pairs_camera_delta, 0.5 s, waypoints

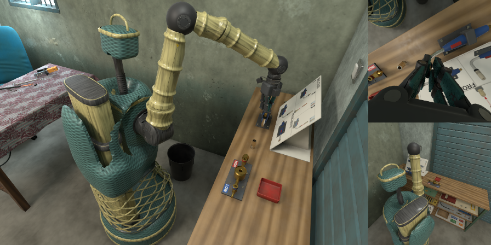R 418 -79 1174, -1 77 64, 93 -23 28, 9. Base. Camera 856, 0 -78 -63

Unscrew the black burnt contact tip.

position x=+1 y=-1 z=+0 rotation rx=+0.0 ry=+0.0 rz=-0.1 grip=+10 | base forward=+0 left=+0 turn_left=+0.0
